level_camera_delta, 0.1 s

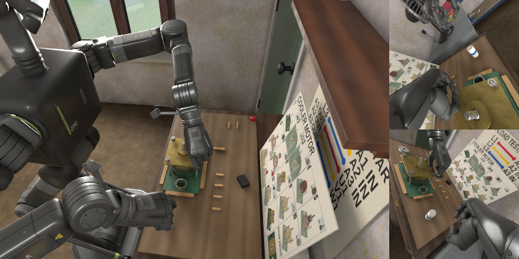R -111 581 274, -1 100 0, 90 1 45, 9, tips 17 30 106, 18 65 108, 6 43 74, -10 40 66, -21 39 59. L -12 640 493, 13 99 2, -17 0 99, 3, tips 17 -34 106, 19 -58 109, 7 -45 63, -10 -42 56, -22 -41 51. Base. Camera 744, -2 70 71, 100 3 0

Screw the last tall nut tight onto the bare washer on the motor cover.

R500500500500500500501t500500500i501501500m500500500r500500500l500500500 L498501499500539501497t501493497i501509495m500501500r500500500l501501501 B500500500
